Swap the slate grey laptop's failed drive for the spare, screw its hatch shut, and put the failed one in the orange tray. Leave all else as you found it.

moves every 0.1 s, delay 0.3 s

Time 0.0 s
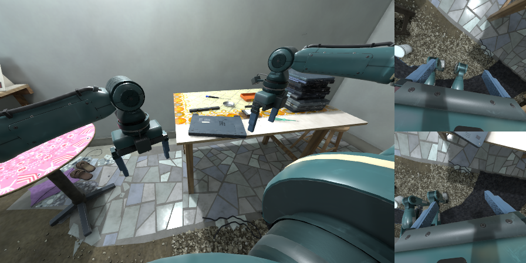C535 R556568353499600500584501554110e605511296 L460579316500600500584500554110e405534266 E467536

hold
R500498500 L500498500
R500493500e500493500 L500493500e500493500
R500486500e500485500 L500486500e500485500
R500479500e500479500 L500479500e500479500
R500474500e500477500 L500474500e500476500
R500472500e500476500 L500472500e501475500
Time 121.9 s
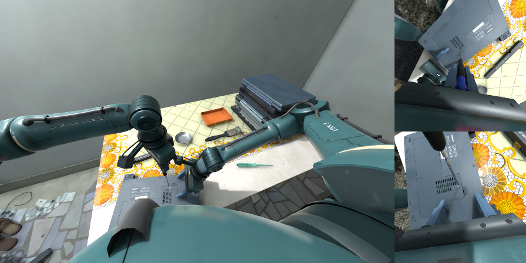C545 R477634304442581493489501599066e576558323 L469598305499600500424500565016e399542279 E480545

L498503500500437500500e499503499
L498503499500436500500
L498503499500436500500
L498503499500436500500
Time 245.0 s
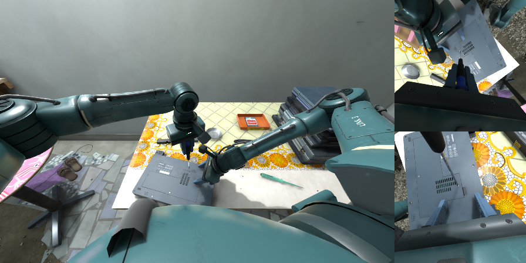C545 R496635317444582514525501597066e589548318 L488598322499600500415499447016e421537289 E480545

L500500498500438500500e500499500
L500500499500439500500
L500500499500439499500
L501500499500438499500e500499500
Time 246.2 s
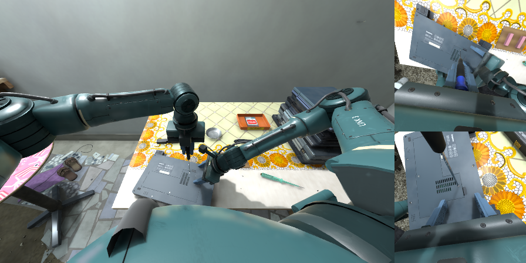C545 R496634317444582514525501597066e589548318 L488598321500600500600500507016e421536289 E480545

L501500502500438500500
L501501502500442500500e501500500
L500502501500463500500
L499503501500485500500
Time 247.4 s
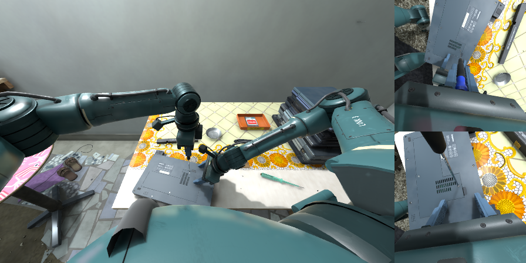C545 R496635317444582514525500597066e589548319 L489598321500600500528500596016e421536289 E480545

L498504499500565500500
L498504500500563500500e497501499
L498503501500563500500e499500500
L498503501500564500500
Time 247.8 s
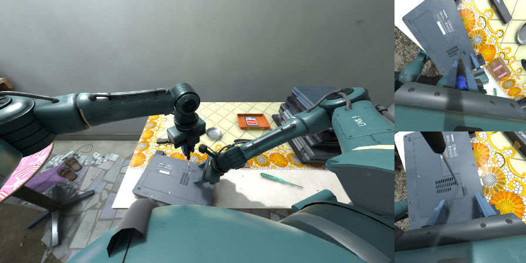C545 R496634317444582514525500597066e589548319 L488598321500600500592500538016e421536289 E480545

L498504501500564500500
L499503501500564500500e498502499
L499503502499563500500
L499503502499564500500
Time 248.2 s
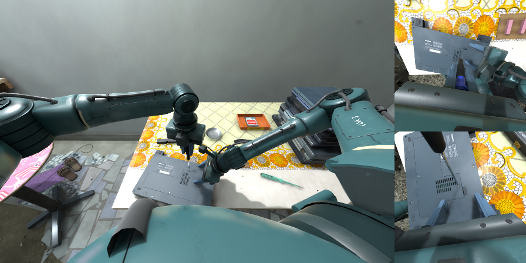C545 R496635317444582514525500597066e589548319 L488598321499600500588501452016e420537289 E480545

L500503502500564500500e500502500
L500503502500564500500
L501503502499564500500e502500500
L501503502499564500500
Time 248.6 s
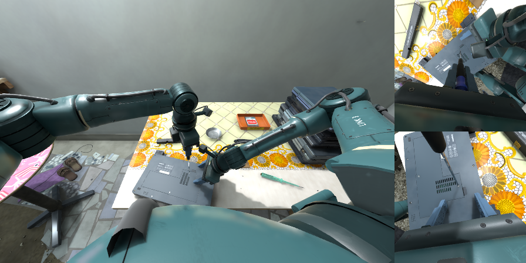C545 R496634317444582514525501597066e589548319 L487598321499600500529500404016e420537289 E480545

L501503501500565500500
L501503501500564499500e501501500
L501503501499563500500
L502503501499564500500
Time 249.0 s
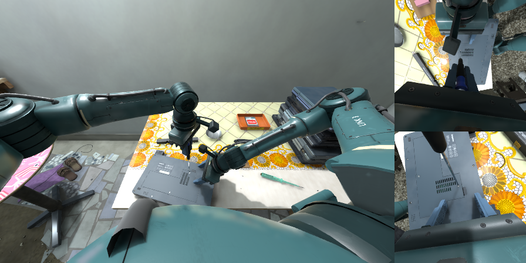C545 R496634317444582514525501597066e589548319 L487598322499600500434500425016e421537289 E480545

L502503500500564500500e502503501
L502503499500564500500
L502503499500559500500
L501501499499536500500
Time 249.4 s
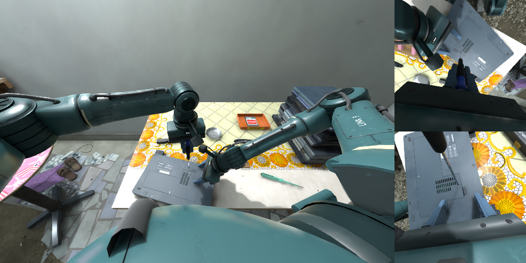C545 R496634317444582514525500597066e589548319 L488598322499600500400499505016e421537289 E480545

L500500500499505500500e500498500
L499500500500474500500
L499500501500452500500e499496499
L498500501500441500500
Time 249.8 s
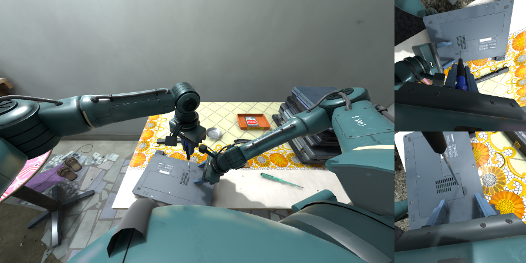C545 R496634317444582514525501597066e589548318 L489598322499600500422499563016e421537289 E480545

L498500501500438500500
L498500500501438500500
L498500499501439500500e497498499
L498500499500438500500
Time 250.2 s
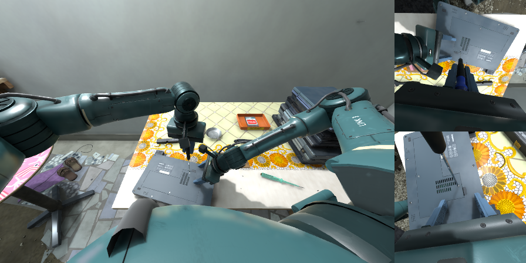C545 R496634317444582514525501597066e589548318 L488598322500600500401500511016e421536289 E480545

L499500499500438500500
L499500499500438500500e500498500
L500500498500438500500
L500500498500438500500
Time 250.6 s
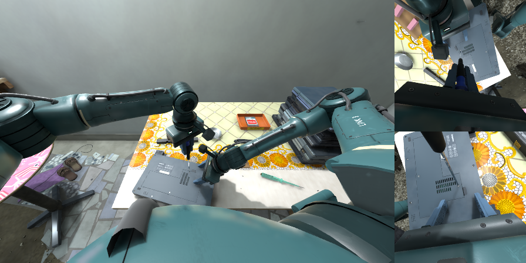C545 R496634317444582514525501597066e589548318 L487598322500600500429500430016e420536289 E480545

L500500498500438500500e500499500
L500500499500438500500
L501500499500438500500
L501500499501439500500e500499500
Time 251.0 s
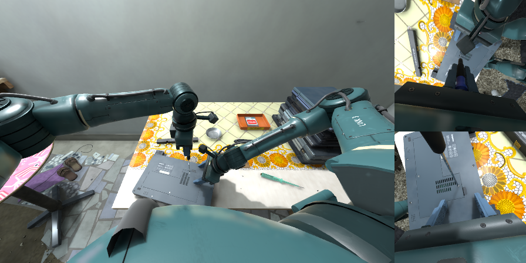C545 R496634317444582514525501597066e589548318 L487598321499600500509500400016e420536289 E480545

L502500499501438500500
L502500500500438500500e501498500
L502500500500438499500
L502500501501439500500e501498500
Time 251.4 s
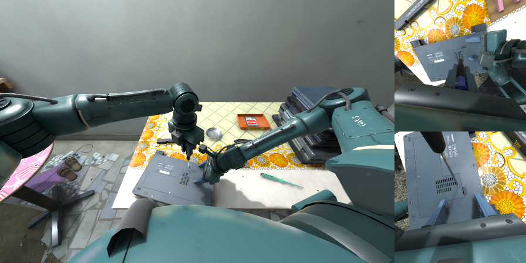C545 R496635317444582514525501597066e589548318 L488598321499600500583501444016e420536289 E480545

L502500500500439500500
L502500501500439500500e501498500
L501500501500439499500
L501500502501438500500e501497500
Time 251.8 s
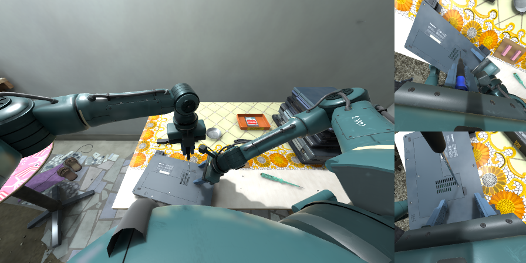C545 R496634317444582514525501597066e589548318 L488598321499600500592501539016e421535289 E480545

L500501502500442500500
L500502501500462500500
L500503501
hold
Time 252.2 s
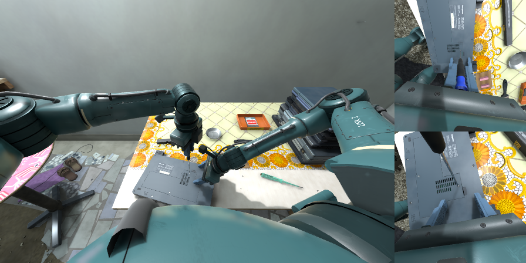C545 R496635317444582514525501597066e589548318 L489598321500600500539500592016e421535289 E480545

L500503500500500500500
hold
hold
L499503500500525500500e500498500
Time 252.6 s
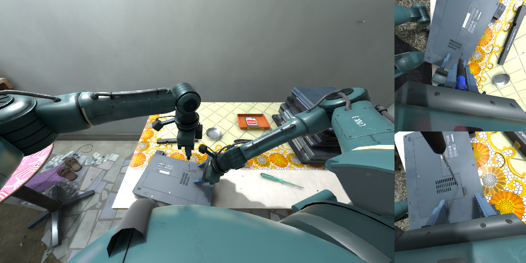C545 R496635317444582514525500597066e589548319 L489598321500600500506500600016e422535289 E480545

L499504499500550500500
L499504499500563500500
L498504499500563500500
L498504499500563500500e499502500
